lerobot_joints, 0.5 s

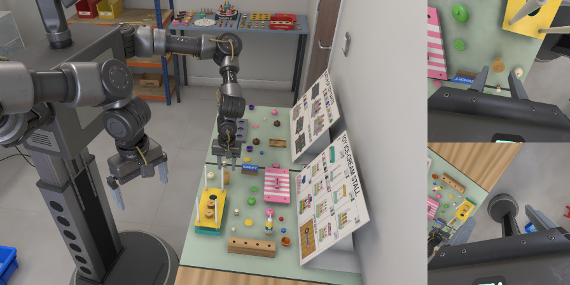R joints 139 36 -126 129 -62 27 -154, 415 -260 436, 0 0 -100, -47 -88 0, 110. L joints 82 30 -118 101 -59 -12 79, 466 237 96, 0 0 -100, -99 -17 0, 44. Torso joints 858. Base. Camera 768 -727 1019, -27 74 -62, 94 33 -2
{"right_j1.pos": 139.2, "right_j2.pos": 35.7, "right_j3.pos": -126.3, "right_j4.pos": 129.2, "right_j5.pos": -62.4, "right_j6.pos": 27.3, "right_j7.pos": -154.3, "right_grip.pos": 100, "left_j1.pos": 82.1, "left_j2.pos": 30.4, "left_j3.pos": -118.1, "left_j4.pos": 100.9, "left_j5.pos": -59.4, "left_j6.pos": -12.4, "left_j7.pos": 78.6, "left_grip.pos": 40, "t1.pos": 857.7, "forward.pos": 0.0, "left.pos": 0.0, "turn_left.pos": 0.0}

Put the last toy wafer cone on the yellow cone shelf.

{"right_j1.pos": 139.4, "right_j2.pos": 35.7, "right_j3.pos": -126.2, "right_j4.pos": 129.2, "right_j5.pos": -62.4, "right_j6.pos": 27.5, "right_j7.pos": -154.3, "right_grip.pos": 100, "left_j1.pos": 78.6, "left_j2.pos": 28.6, "left_j3.pos": -120.4, "left_j4.pos": 95.7, "left_j5.pos": -55.1, "left_j6.pos": -13.3, "left_j7.pos": 76.0, "left_grip.pos": 44, "t1.pos": 856.4, "forward.pos": 0.0, "left.pos": 0.0, "turn_left.pos": 0.0}
